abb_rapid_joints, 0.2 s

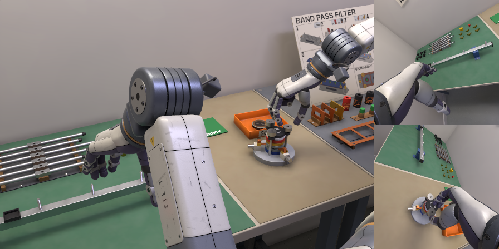R joints 117 49 -116 124 -103 46 -138, 485 -106 111, 1 0 -100, 77 64 0, 28, tips 15 25 125, 24 68 125, 6 69 125, -10 40 66, -21 39 59. L joints 23 78 17 115 81 -97 22, 438 446 241, 0 0 -100, -100 0 0, 96, tips 15 12 123, 21 -106 124, 4 -106 125, -13 -107 122, -28 -104 102. Torso joints 629. Base. Camera -7 771 665, 61 -62 -50, -72 -70 -1
T_ROB_R: MoveAbsJ [116.9,49.0,-116.0,123.7,-102.8,45.7,-138.3], vmax, fine, tool0;
T_ROB_R: g_MoveTo 28.0;
T_ROB_R: Set_thumb [14.8,25.4,124.6];
T_ROB_R: Set_index [23.6,68.3,125.0];
T_ROB_R: Set_middle [6.2,68.5,124.8];
T_ROB_R: Set_ring [-9.6,40.2,65.6];
T_ROB_R: Set_little [-21.2,38.9,59.4];
T_ROB_L: MoveAbsJ [23.0,78.2,16.5,115.2,80.6,-96.8,21.5], vmax, fine, tool0;
T_ROB_L: g_MoveTo 96.0;
T_ROB_L: Set_thumb [15.0,12.0,123.1];
T_ROB_L: Set_index [21.1,-105.7,124.2];
T_ROB_L: Set_middle [4.0,-106.2,125.3];
T_ROB_L: Set_ring [-12.5,-106.9,121.5];
T_ROB_L: Set_little [-28.1,-104.4,102.2];
Set_torso [628.9];
Set_base [0.0,0.0,0.0];

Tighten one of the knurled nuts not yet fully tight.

T_ROB_R: MoveAbsJ [115.9,48.9,-116.4,123.6,-103.8,45.5,-137.4], vmax, fine, tool0;
T_ROB_R: g_MoveTo 28.1;
T_ROB_R: Set_thumb [14.8,25.0,124.2];
T_ROB_R: Set_index [23.6,68.4,125.0];
T_ROB_R: Set_middle [6.2,68.4,124.9];
T_ROB_R: Set_ring [-10.4,40.4,65.6];
T_ROB_R: Set_little [-21.0,38.8,59.3];
T_ROB_L: MoveAbsJ [23.1,78.3,16.4,115.2,80.6,-96.8,21.5], vmax, fine, tool0;
Set_base [-0.1,-0.1,0.0];
